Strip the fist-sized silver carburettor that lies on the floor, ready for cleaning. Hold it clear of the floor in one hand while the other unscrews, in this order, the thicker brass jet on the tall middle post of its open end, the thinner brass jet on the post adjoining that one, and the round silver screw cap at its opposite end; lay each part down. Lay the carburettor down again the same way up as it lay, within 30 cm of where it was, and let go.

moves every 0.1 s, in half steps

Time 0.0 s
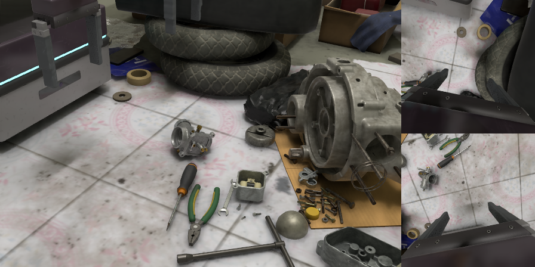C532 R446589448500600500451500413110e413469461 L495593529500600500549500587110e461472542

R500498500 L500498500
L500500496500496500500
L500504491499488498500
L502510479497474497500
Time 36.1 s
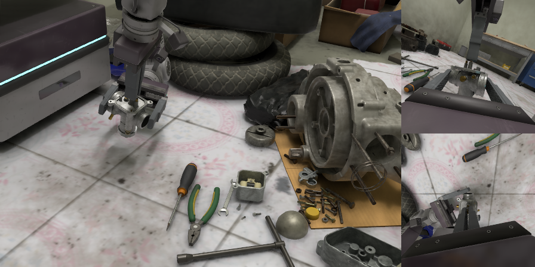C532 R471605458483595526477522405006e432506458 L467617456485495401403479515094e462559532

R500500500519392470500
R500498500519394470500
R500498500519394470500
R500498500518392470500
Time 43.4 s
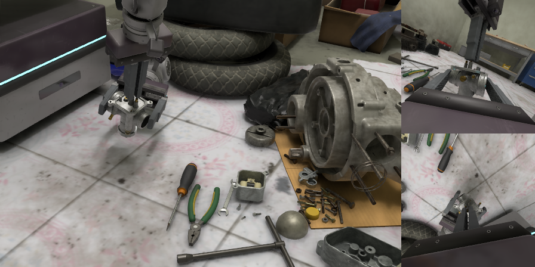C532 R471605458483595526425504434006e432506458 L467617456485495401403479515094e462559532

R498498501519392470500
R498498501519392470500
R500500500518392472500
R500500500518394472500
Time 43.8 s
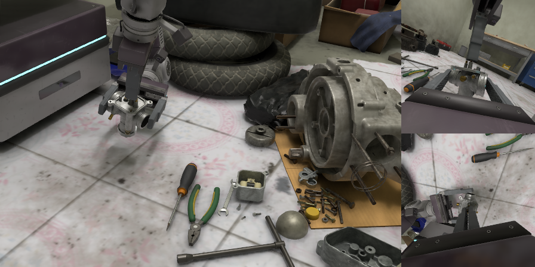C532 R471605458483595526497526403006e432506458 L467617456485495401403479515094e462559532

R500498500519394470500
R498498501519392470500
R498498501518392470500
R501500502518392470500
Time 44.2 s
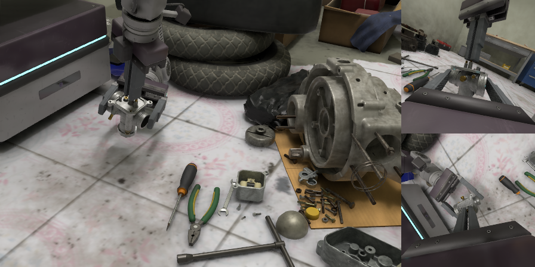C532 R471605458483595526571530436006e432506458 L467617456485495401403479515094e462559532

R501500502519394470500
R498500501520394471500
R498498501519392470500
R500498500519392470500
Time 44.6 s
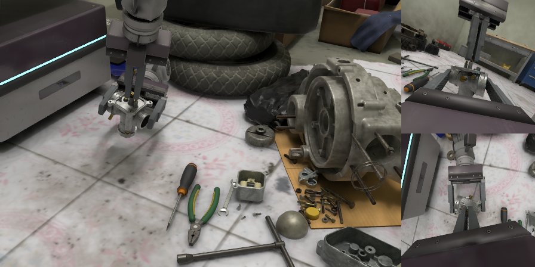C532 R471605458483595526598515511006e432506458 L467617456485495401403479515094e462559532

R500498500519394470500
R498500501519394470500
R498500501514416476500
R500500500506458489500
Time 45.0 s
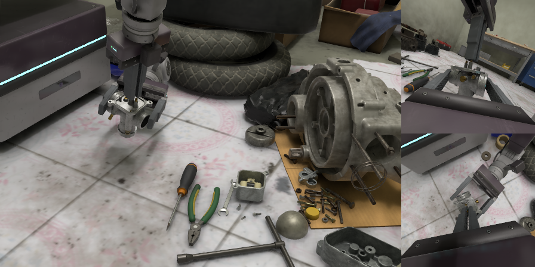C532 R471605458483595526566491575006e432506458 L467617456485495401403479516094e462559532

hold
hold
R498498501500500500510
hold
hold
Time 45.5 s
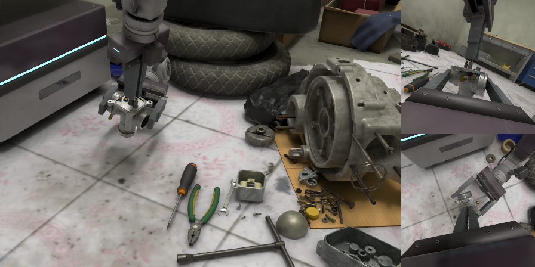C532 R471605458483595526562490578008e432506458 L467617456485495401403480516094e462559532

hold
R500500500498508501500
R500498500492544512500
R500498500486584524500
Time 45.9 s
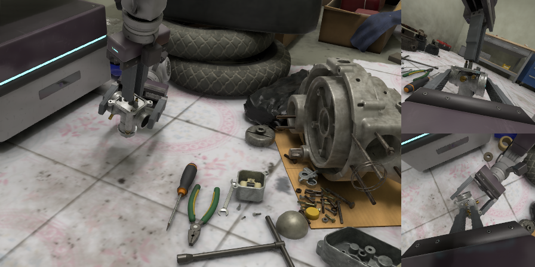C532 R471605458483595526572494569016e432506458 L467617456485495401403479515094e462559532

R500498500482604528500
R500498500480606529500
R500498500481606530500
R498498501481608530500
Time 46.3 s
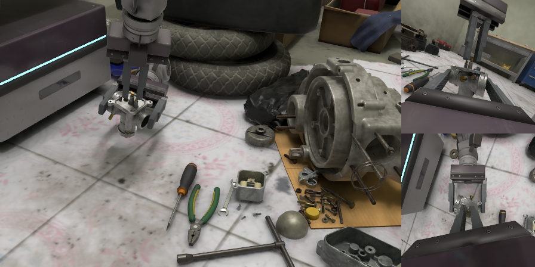C532 R471605458483595526598515508016e432507458 L467617456485495401403479515094e462559532

R498498501480608529500
R500498500480606529500
R500498500482606530500
R498498501482608530500
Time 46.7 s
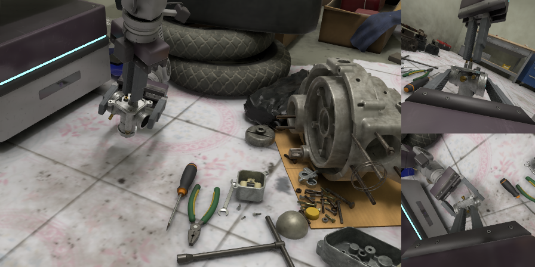C532 R471605458483595526561531427016e432506458 L467617456485495401403479515094e462559532

R500498500481608530500
R500498500481606530500
R498498501480606529500
R498498501480606529500
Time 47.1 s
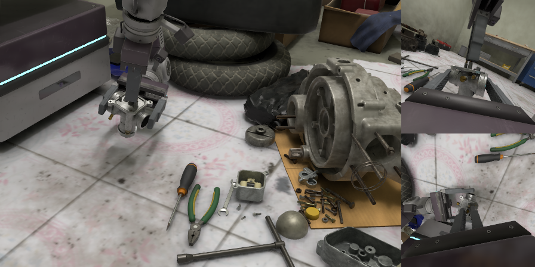C532 R471605458483595526483523404016e432506458 L467617456485495401403479515094e462559532

R500498500482606528500
R500498500482608530500
R500498500481608530500
R500498500481606530500
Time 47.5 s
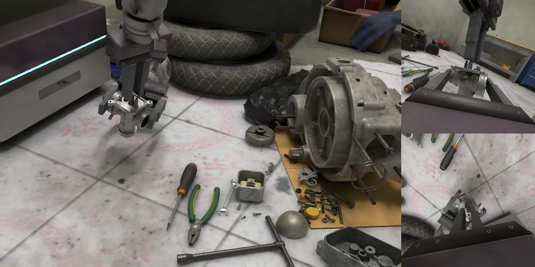C532 R471605458483595526423503437016e432507458 L467617456485495401403479515094e462559532

R500498500480606529500
R500498500480608529500
R498498501482608528500
R498498501482608528500
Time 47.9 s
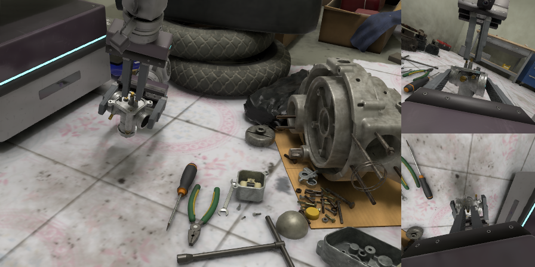C532 R471605458483595526405477521016e432506458 L467617456485495401403479515094e462559532

R500498500480606529500
R500498500481606530500
R500498500481606530500
R500498500480608529500
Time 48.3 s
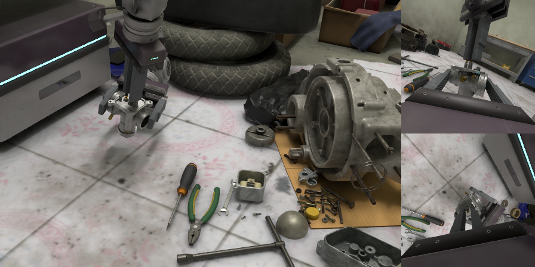C532 R471605458482595526456469584016e432507458 L467617456485495401403479515094e462559532

R500498500480608529500
R500498500482600528500
R498500501490562517500
R498500501496522506500
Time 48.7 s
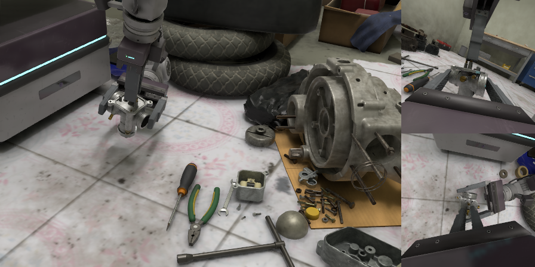C532 R471605458482595527523478595016e432507458 L467617456485495401403479515094e462559532

R500498500
hold
R500498500499500498484
hold
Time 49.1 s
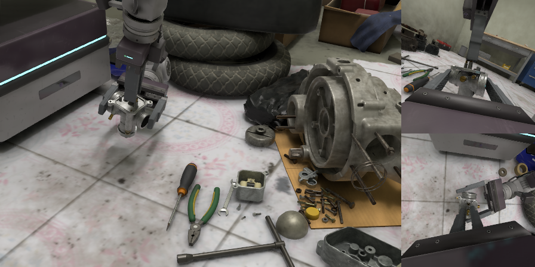C532 R471605458483595526525478594016e432506458 L467617456485495401403479515094e462559532

hold
hold
R498498501502492499500
R498498501508456488500
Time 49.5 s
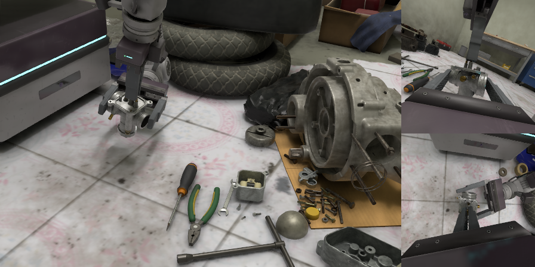C532 R471605458483595526522478595006e432506458 L467617456485495401403479515094e462559532

R498498501515416476500
R500498500518396472500
R500498500518394472500
R500498500519394470500
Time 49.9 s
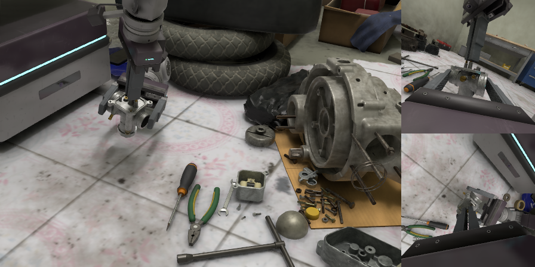C532 R471605458482595526453469582006e432507458 L467617456485495401403479515094e462559532

R498498501519394470500
R498498501519392470500
R498498501520392471500
R500498500520394471500
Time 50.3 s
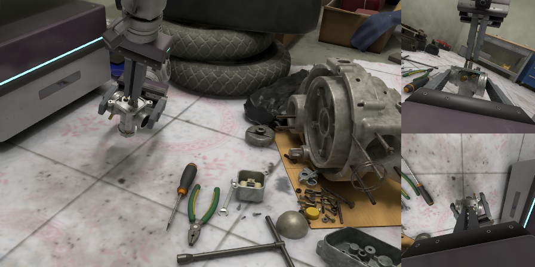C532 R471605458483595526404478518006e432506458 L467617456485495401403479515094e462559532

R500498500519394470500
R500498500519392470500
R500498500518392470500
R500498500518392470500
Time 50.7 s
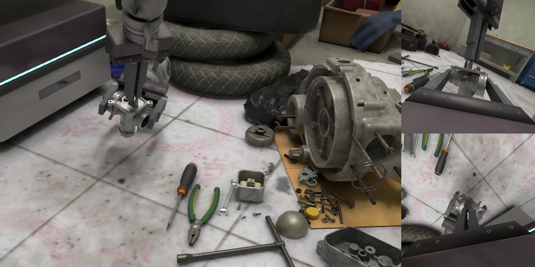C532 R471605458483595526419501441006e432506458 L467617456485495401403479515094e462559532

R500498500519394470500
R498498501520394471500
R498498501519392470500
R500498500519392470500
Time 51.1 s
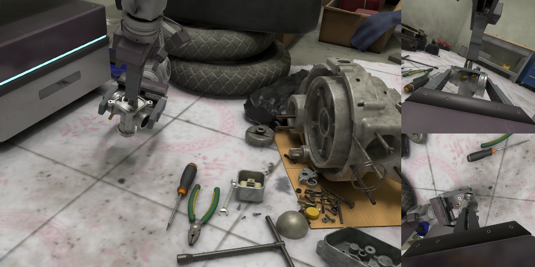C532 R471605458483595526487524404006e432506458 L467617456485495401403479515094e462559532

R500498500518394470500
R500500500518394470500
R500498500519392470500
R500498500519392470500
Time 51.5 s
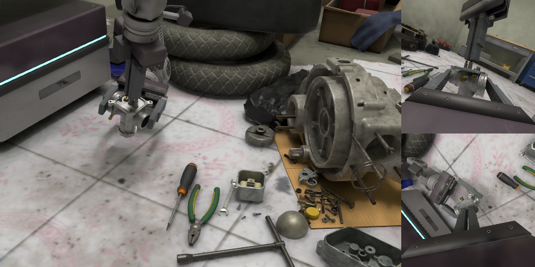C532 R471605458483595526564531430006e432506458 L467617456485495401403479515094e462559532

R498498501519394470500
R498498501518394470500
R500498500518392470500
R500498500519392470500
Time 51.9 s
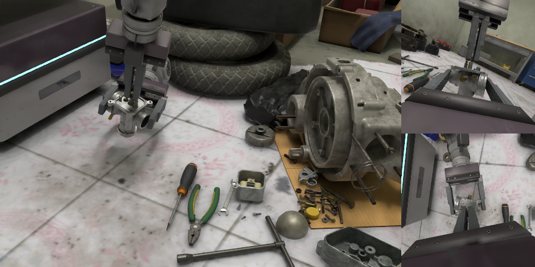C532 R471605458483595526598517502006e432506458 L467617456485495401403479515094e462559532

R498500501520392471500
R500500500519394470500
R500498500518400472500
R500498500512438482500
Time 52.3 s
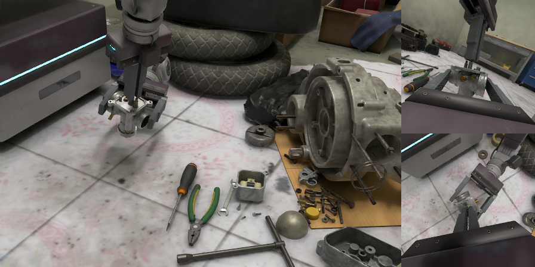C532 R471605458483595526569493572006e432507458 L467617456485495401403479515094e462559532

R498498501503478492500
R498498501499496498500
hold
hold
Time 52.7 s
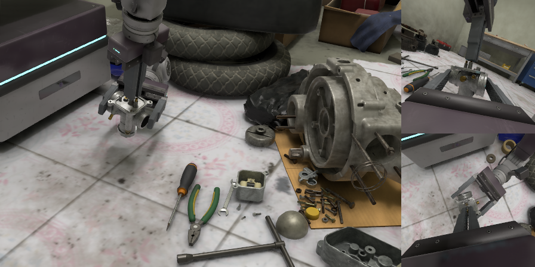C532 R471605458483595526561490578006e432506458 L467617456485495401403479515094e462559532

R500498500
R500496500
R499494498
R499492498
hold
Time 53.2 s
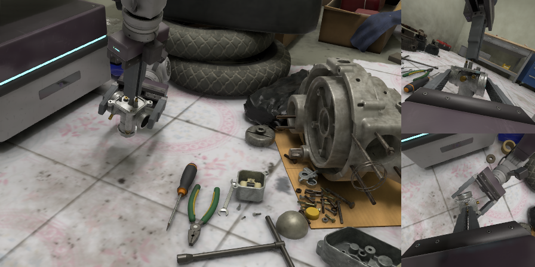C532 R471605458483595526561490578006e432506458 L467617456485495401403479515094e462559532

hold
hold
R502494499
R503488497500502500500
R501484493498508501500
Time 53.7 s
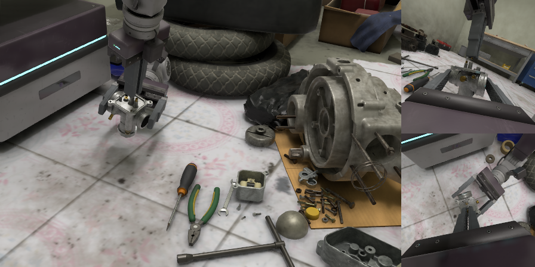C532 R471603458483595526562490577006e431505458 L467617456485495401403479515094e462559532

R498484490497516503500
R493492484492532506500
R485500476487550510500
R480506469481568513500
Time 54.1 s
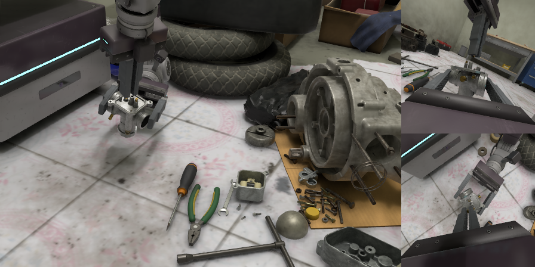C532 R469602453485596524583499556007e430502456 L467617456485495401403479515094e462559532

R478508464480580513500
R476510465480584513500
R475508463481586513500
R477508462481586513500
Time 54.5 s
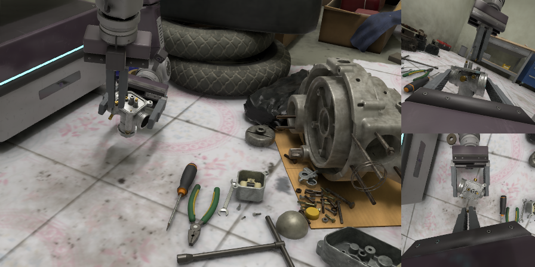C532 R464604445489598518599512496007e427497453 L467617456485495401403479515094e462559532

R475510463481586511500
R476510465483586510500
R476512465484586507500
R479520468485586506500
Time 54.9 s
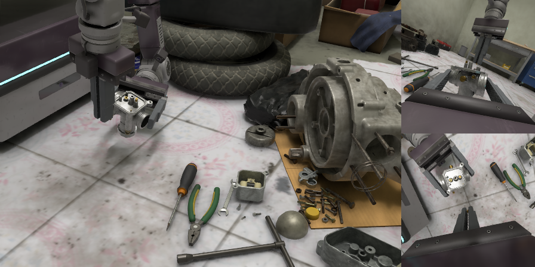C532 R460607439492599513581514443006e425494450 L467617456485495401403479515094e462559532

R484528474487584506500
R487540480487584506500
R487550486489582505500
R490554487490582502500
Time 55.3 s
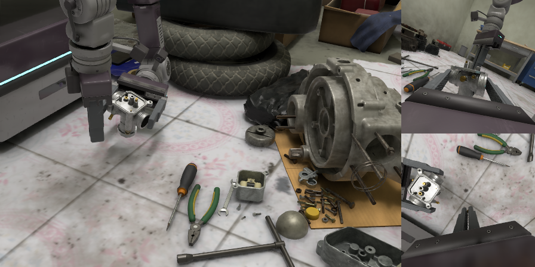C532 R456617434495600508524509403006e425498447 L467617456485495401403479515094e462559532

R492556486490582502500
R493556488490582502500
R493556488491582500500
R493554488492580497500
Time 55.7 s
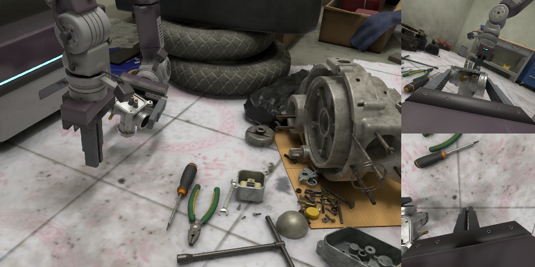C532 R455628431497600504471503404006e427507445 L467617456485495401403479515094e462559532

R493554488492578497500
R493548490493570499500
R494542492495560498500
R498532495497542497500
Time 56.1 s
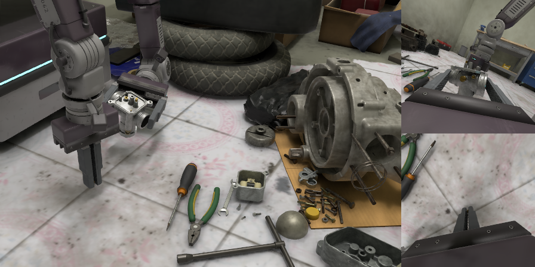C532 R453640429499600501425500434006e427516444 L467617456485495401403479515094e462559532

R497526497499524498500
R499520498499510498500
R500516500
R500510500500500500500
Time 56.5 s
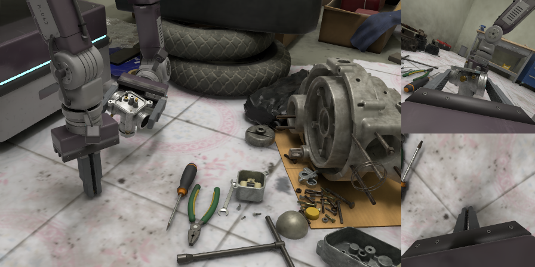C532 R453645429500600500420500440006e427520444 L467617456485495401403479515094e462559532

R500504500
hold
hold
R498500501500500500510
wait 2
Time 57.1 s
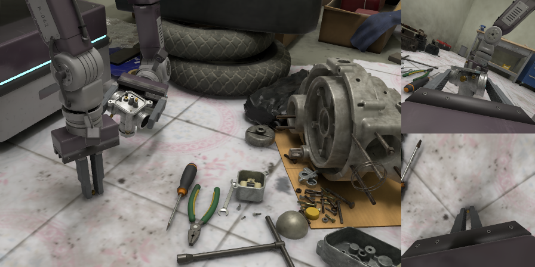C532 R453645429500600500420500440016e427521444 L467617456485495401403479515094e462559532

hold
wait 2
R500492500
R500484500
R503474501500502500500
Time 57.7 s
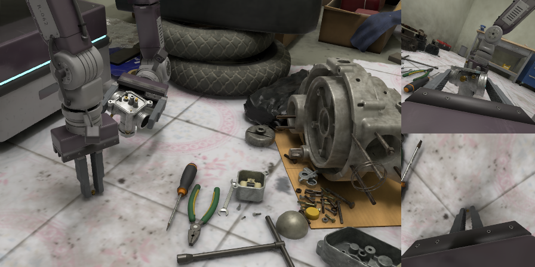C532 R453644429500600500420500440016e427520444 L467617456485495401403479515094e462559532

R503462503501506502500
R506446508503510503500
R509430511506514504500
R514412516507518506500
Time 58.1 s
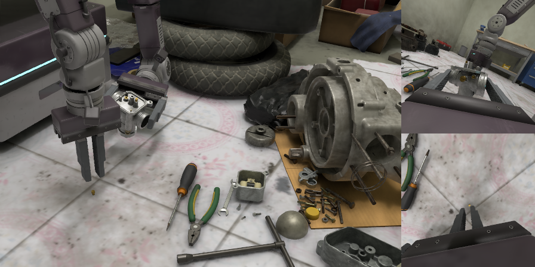C532 R454635430499600502417500445016e427511445 L467617456485495401403479515094e462559532

R517398519508522508500
R520398522510522509500
R523410527510520509500
R528428534510516509500
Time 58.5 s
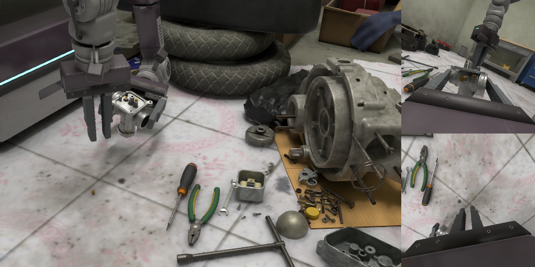C532 R459613435494599509409498460016e425497448 L467617456485495401403479515094e462559532

R533446540512512508500
R537466545513510510500
R541478548513506510500
R543482549512504508500
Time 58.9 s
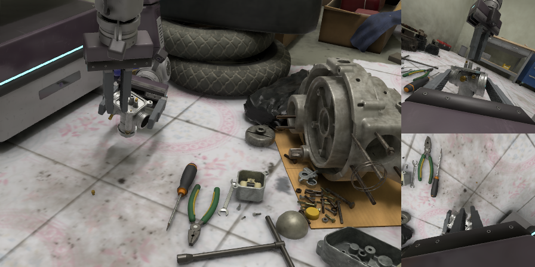C532 R466604444488598518406495466016e428499452 L467617456485495401403479515094e462559532

R540484546512504508500
R532488538510504507500
R524494531509502505500
R514504522
